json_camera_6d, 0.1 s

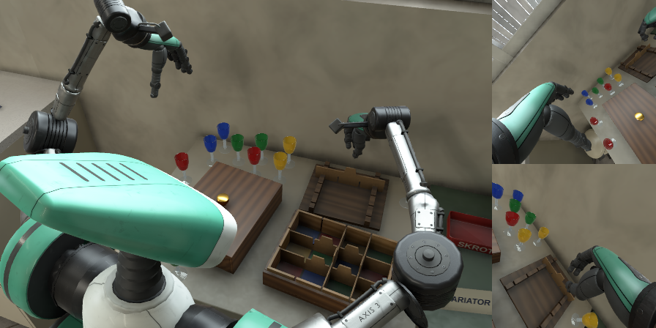R 272 -38 1061, 4 66 75, -9 -74 66, 18, tips 15 30 124, 24 63 125, 6 63 125, -10 40 66, -21 39 59. L -169 -190 955, 3 74 67, -52 58 -62, 96, tips 15 12 123, 21 -106 124, 4 -106 125, -13 -107 122, -28 -104 102. Base. Camera 880, -4 -75 -66
{"right": {"position": [0.272, -0.038, 1.061], "rotation": [-0.995, 0.090, -0.031, -0.088, -0.743, 0.664], "gripper": 0.018, "thumb": [0.015, 0.030, 0.124], "index": [0.024, 0.063, 0.125], "middle": [0.006, 0.063, 0.125], "ring": [-0.010, 0.040, 0.066], "little": [-0.021, 0.039, 0.059]}, "left": {"position": [-0.169, -0.190, 0.955], "rotation": [0.851, 0.331, -0.407, -0.524, 0.582, -0.622], "gripper": 0.096, "thumb": [0.015, 0.012, 0.123], "index": [0.021, -0.106, 0.124], "middle": [0.004, -0.106, 0.125], "ring": [-0.013, -0.107, 0.122], "little": [-0.028, -0.104, 0.102]}, "base": [0.000, 0.000, 0.000]}

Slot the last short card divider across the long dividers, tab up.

{"right": {"position": [0.283, -0.049, 1.100], "rotation": [-0.995, -0.016, 0.096, 0.075, -0.759, 0.647], "gripper": 0.018, "thumb": [0.015, 0.030, 0.124], "index": [0.024, 0.063, 0.125], "middle": [0.006, 0.063, 0.125], "ring": [-0.010, 0.041, 0.066], "little": [-0.021, 0.039, 0.059]}, "left": {"position": [-0.170, -0.190, 0.954], "rotation": [0.851, 0.331, -0.408, -0.524, 0.583, -0.621], "gripper": 0.096, "thumb": [0.015, 0.012, 0.123], "index": [0.021, -0.106, 0.124], "middle": [0.004, -0.106, 0.125], "ring": [-0.013, -0.107, 0.122], "little": [-0.028, -0.104, 0.102]}, "base": [0.000, 0.000, 0.000]}
